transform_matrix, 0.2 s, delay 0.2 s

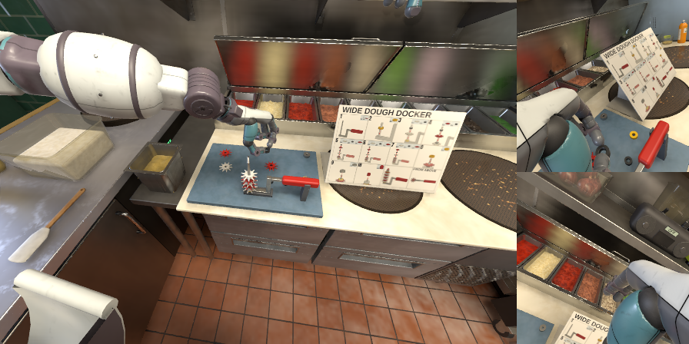R 682 -125 1461, 0 0 -100, 100 0 0, 119, tips 21 -14 152, 30 130 154, 6 130 155. L 598 108 1111, -9 -31 -95, -90 44 -5, 5, tips 24 -39 133, 27 -74 135, 9 -55 79. Base. Head 14 48. Camera 156 20 1501, 65 17 -74, 25 -97 0
right matrix: -0.001 1.000 -0.005 0.682 1.000 0.001 0.003 -0.125 0.003 -0.005 -1.000 1.461; gripper: 0.119; thumb: 0.021 -0.014 0.152; index: 0.030 0.130 0.154; middle: 0.006 0.130 0.155
left matrix: -0.432 -0.897 -0.095 0.598 -0.844 0.439 -0.308 0.108 0.318 -0.053 -0.947 1.111; gripper: 0.005; thumb: 0.024 -0.039 0.133; index: 0.027 -0.074 0.135; middle: 0.009 -0.055 0.079
base: 0.000 0.000 0.000
head: 0.253 0.833

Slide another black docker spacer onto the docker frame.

right matrix: 0.000 1.000 -0.004 0.682 1.000 0.000 0.002 -0.125 0.002 -0.004 -1.000 1.461
left matrix: -0.259 -0.965 -0.047 0.562 -0.911 0.260 -0.320 0.152 0.321 -0.040 -0.946 1.118; gripper: 0.000; thumb: 0.025 -0.046 0.130; index: 0.028 -0.067 0.132
head: 0.252 0.830
